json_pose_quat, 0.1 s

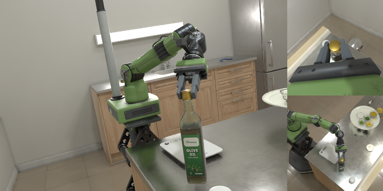R -6 -672 285, -56 -60 -58, -73 68 1, 31. Camera -332 -1328 460, 28 94 -22, 94 -31 -16
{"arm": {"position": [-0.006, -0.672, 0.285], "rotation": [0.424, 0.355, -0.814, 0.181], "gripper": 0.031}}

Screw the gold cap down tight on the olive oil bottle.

{"arm": {"position": [-0.005, -0.672, 0.285], "rotation": [0.424, 0.355, -0.813, 0.182], "gripper": 0.056}}
